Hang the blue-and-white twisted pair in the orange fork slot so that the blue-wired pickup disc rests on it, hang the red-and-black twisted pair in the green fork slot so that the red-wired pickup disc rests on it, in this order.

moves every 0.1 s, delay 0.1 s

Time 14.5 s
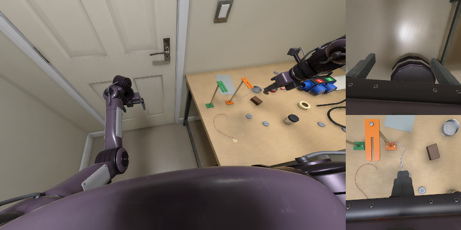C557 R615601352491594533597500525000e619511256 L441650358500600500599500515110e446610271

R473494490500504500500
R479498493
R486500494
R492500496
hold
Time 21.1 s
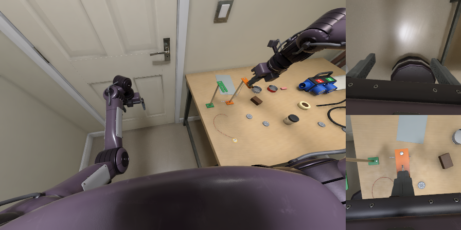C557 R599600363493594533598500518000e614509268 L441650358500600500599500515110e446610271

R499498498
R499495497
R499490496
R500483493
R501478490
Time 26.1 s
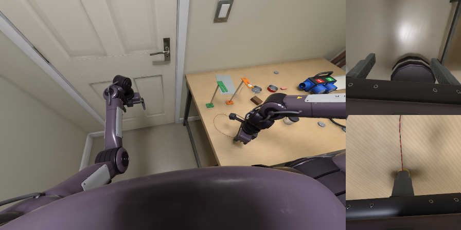C557 R587651308500600500555500584000e623528269 L441650358500600500599500515110e446610271

R499485499
R499476498
R499468499500501500500
R499460500500506500500
R499454501500510500500
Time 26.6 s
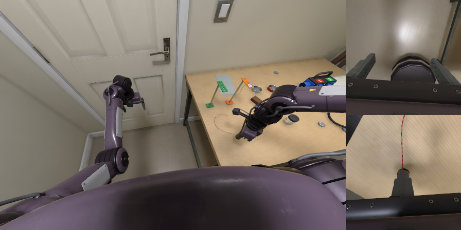C557 R587639308500600500556500583000e621519266 L441650358500600500599500515110e446610271

R498452502500513500500
R497452503499516500500
R495454504499517500500
R494456506500517500500e491484488
R493458508500517500500e491486492
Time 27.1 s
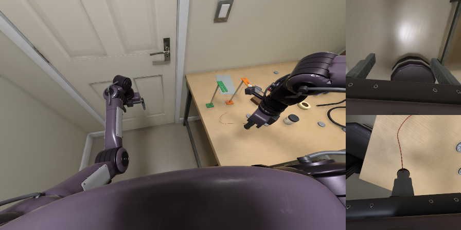C557 R585614310500600500577500564000e616506254 L441650358500600500599500515110e446610271

R492459511500517500500
R489462515499517500500
R485465520499516500500
R480474527500516500500
R477485533500515500500e488498538
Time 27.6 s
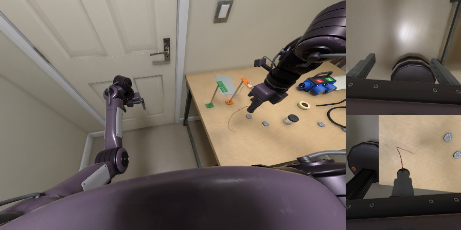C557 R579593319500600500593500536000e611499253 L441650358500600500599500515110e446610271

R478499534500513500500e488502543
R481510531500510500500e486503540
R486514526e489506534
R491513520501501500500e494510528
R494510514e495508520
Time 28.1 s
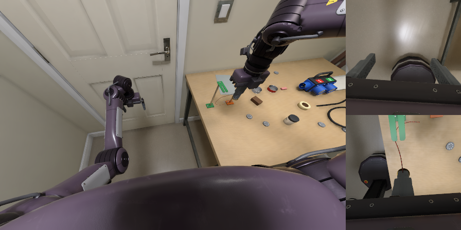C557 R570596336500600499598500519000e604499272 L441650358500600500599500515110e447610271

R497507509
R498503504
hold
hold
hold
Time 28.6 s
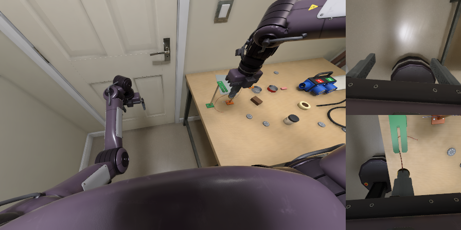C557 R569599340500600500598500519000e603502277 L441650358500600500599500515110e447610271

hold
hold
hold
hold
R498501502
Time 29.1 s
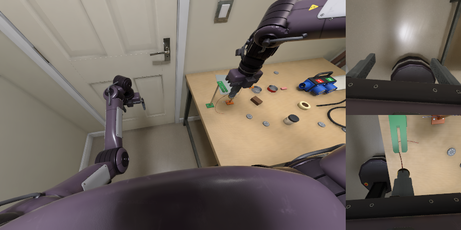C557 R569599340500600500598500519000e603502277 L441650358500600500599500515110e447610271

R497503505e498506511
R497503508e498508513
R497502509e496506513
R497500510e493503512
R497499511
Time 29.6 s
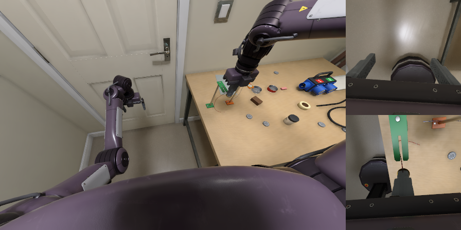C557 R568600344500600500598500519000e602504281 L441650358500600500599500515110e446610271

R496498511
R496499510e493504512
R497499511e495507512
R498500510e494506512
R497499508e494505511
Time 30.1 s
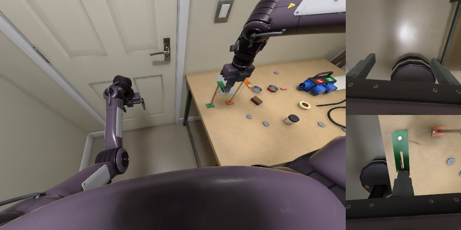C557 R566600351500600500598500519000e599505286 L441650358500600500599500515110e447610271

R497499506e496506510
R498500504e497506508
R499501502e498506507
hold
hold
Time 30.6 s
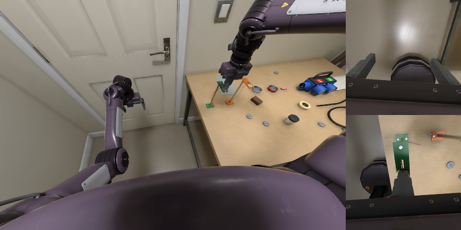C557 R566601354500600500598500519000e599508289 L441650358500600500599500515110e447610271

hold
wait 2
R499499499500501500512
hold
R499499498500500500500
hold
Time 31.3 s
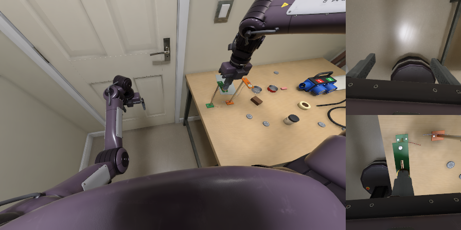C557 R566601354500600500598500518000e599508290 L441650358500600500599500515110e447610271

hold
R500499499
R500497499
R499492498
R499485497
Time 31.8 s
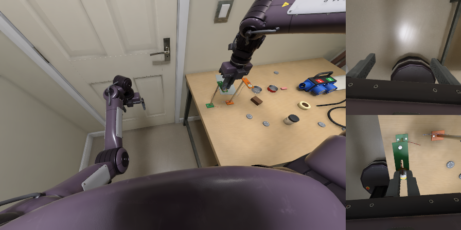C557 R566600354500600500598500518012e599508289 L441650358500600500599500515110e447610271

R500478495
R501471490
R502466482
R504467473500500500536
R506474465e506483470
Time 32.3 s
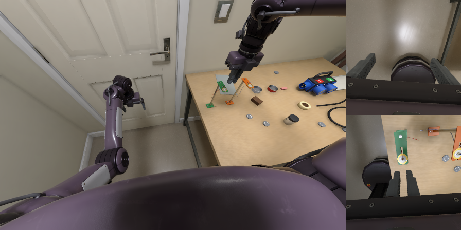C557 R567586349500600500598500518012e600503283 L441650357500600500599500515110e447610270

R506482465e504483470
R505490470e506493478
R502496481
R501499492
hold
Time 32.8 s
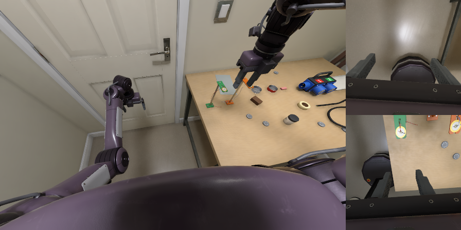C557 R569579335500600500598500518048e605499269 L441650358500600500599500515110e446610271

hold
hold
hold
hold
R499499499
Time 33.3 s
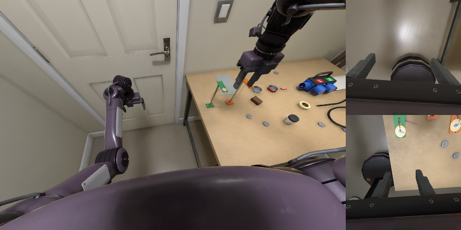C557 R570579335500600500598500518048e605499269 L441650358500600500599500515110e447610271

hold
hold
hold
hold
hold
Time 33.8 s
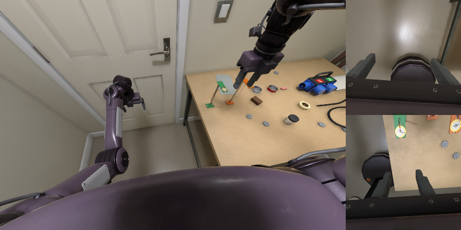C557 R569579335500600500598500518048e605499269 L441650358500600500599500515110e447610271

hold
hold
hold
hold
hold
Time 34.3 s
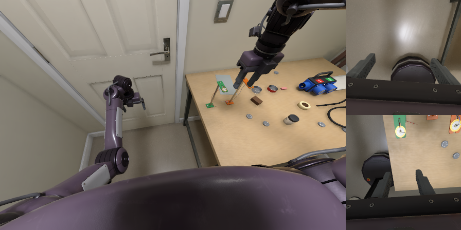C557 R569579335500600500598500518048e605499269 L441650358500600500599500515110e447610271

done
